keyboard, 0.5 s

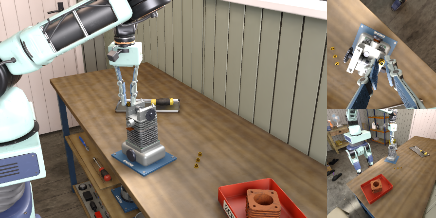R -126 453 1098, -1 100 0, -100 -1 10, 17. Base. Camera 680, -1 41 91, 100 3 0

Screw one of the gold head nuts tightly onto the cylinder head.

> q1 x17
